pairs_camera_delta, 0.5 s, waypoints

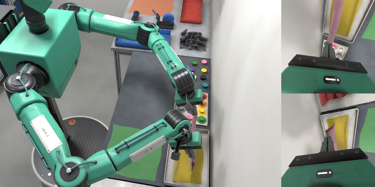R 199 237 1023, 37 66 65, -91 12 39, 2. L 236 82 1158, 36 66 66, -91 12 39, 2. Base. Camera 1092, 0 -66 -75

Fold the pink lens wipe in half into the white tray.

R: position x=+28 y=+26 z=-21 rotation rx=-0.5 ry=+2.5 rz=-1.8 grip=-2 | L: position x=+28 y=+26 z=-22 rotation rx=-1.0 ry=+2.5 rz=-2.3 grip=-2 | base forward=+0 left=+0 turn_left=+0.0
